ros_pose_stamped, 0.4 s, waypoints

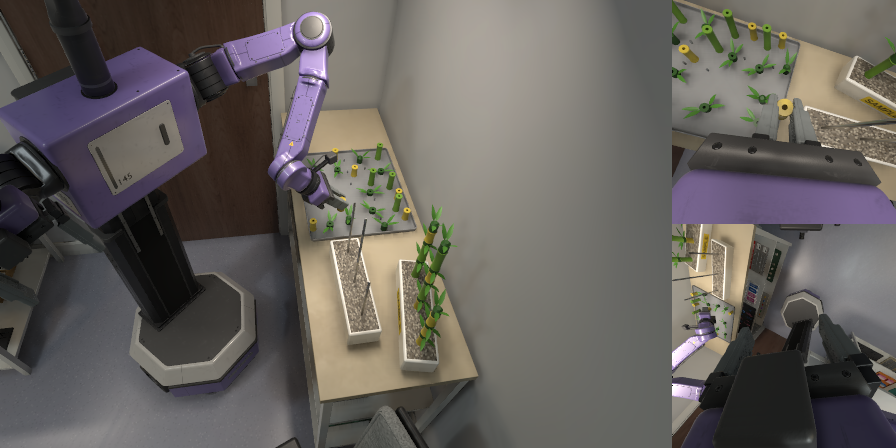R 401 -292 526, 14 26 -96, -17 -94 -28, 94. L 454 327 168, 42 57 -71, 80 -60 -1, 20. Base. Camera 856 -340 1014, -33 54 -77, 81 59 6
right_pose: {position: {x: 0.4015, y: -0.2920, z: 0.5258}, orientation: {x: -0.984, y: 0.095, z: -0.058, w: 0.138}}
right_gripper: {position: 0.0940}
left_pose: {position: {x: 0.4544, y: 0.3266, z: 0.1677}, orientation: {x: -0.827, y: -0.412, z: -0.341, w: 0.173}}
left_gripper: {position: 0.0196}
base: {forward: 0.0000, left: 0.0000, turn_left: 0.000}

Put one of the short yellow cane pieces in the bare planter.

right_pose: {position: {x: 0.4014, y: -0.2920, z: 0.5261}, orientation: {x: -0.984, y: 0.095, z: -0.058, w: 0.138}}
left_pose: {position: {x: 0.5363, y: 0.1997, z: 0.2248}, orientation: {x: -0.879, y: -0.286, z: -0.362, w: 0.118}}
left_gripper: {position: 0.0138}
base: {forward: 0.0002, left: 0.0000, turn_left: 0.000}
